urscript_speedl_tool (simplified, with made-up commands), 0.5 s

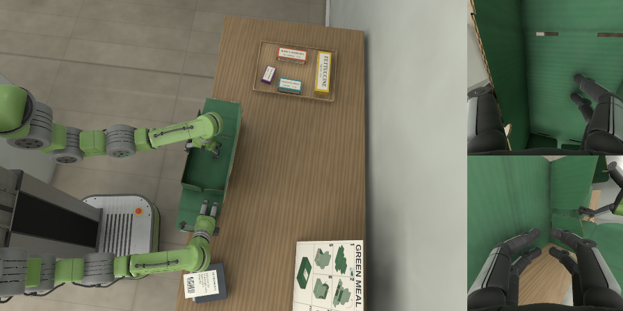R -69 1255 241, 15 62 77, 11 -79 61, 13, tips 19 -14 147, 18 14 147, -18 14 147, -18 -14 147. L -112 1263 480, -17 99 3, 97 17 -17, 92, tips 18 54 146, 18 -54 147, -18 -54 147, -18 54 146. Base. Camera 2089, 1 94 34, 100 -1 0

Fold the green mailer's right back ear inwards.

right: speedl(in_tool([0.193, -0.008, -0.083, 0.48, -0.54, -0.30]), a=5)
right: rq_move(194)
right: set_thumb([0.000, -0.013, 0.000])
right: set_index([0.000, 0.013, 0.000])
right: set_middle([0.000, 0.013, 0.000])
right: set_ring([0.000, -0.013, 0.000])
left: speedl(in_tool([0.000, -0.001, 0.000, 0.00, 0.00, 0.00]), a=5)
left: rq_move(70)
left: set_thumb([0.000, 0.000, 0.000])
left: set_index([0.000, 0.000, 0.000])
left: set_middle([0.000, 0.000, 0.000])
left: set_ring([0.000, 0.000, 0.000])
set_base([0.000, 0.000, 0.000])
